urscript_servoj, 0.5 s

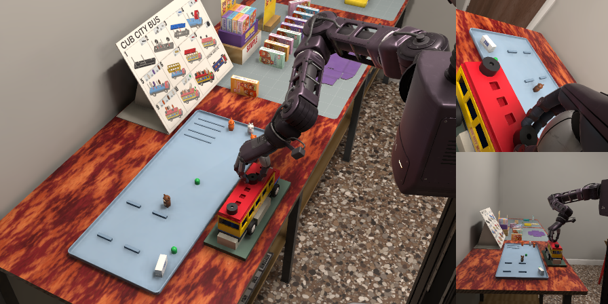R joints 68 57 -100 135 23 -73 86, 398 -132 122, 0 1 -100, 99 12 0, 19, tips 13 23 104, 20 54 106, 5 54 106, -8 36 47, -18 35 42. Torso joints 710. Base. Camera 370 767 987, 7 -75 -66, -100 -10 0
servoj([1.1805, 0.9861, -1.7504, 2.3643, 0.3949, -1.2754, 1.4956])
rq_move(195)
set_thumb([0.013, 0.023, 0.104])
set_index([0.020, 0.054, 0.106])
set_middle([0.005, 0.054, 0.106])
set_ring([-0.008, 0.036, 0.047])
set_little([-0.018, 0.035, 0.042])
set_torso([0.710])
set_base([0.000, 0.000, 0.0000])

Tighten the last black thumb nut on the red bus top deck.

servoj([1.1752, 0.9482, -1.7489, 2.3723, 0.3871, -1.3814, 1.5956])
rq_move(202)
set_index([0.020, 0.053, 0.105])
set_base([0.000, 0.000, -0.0002])
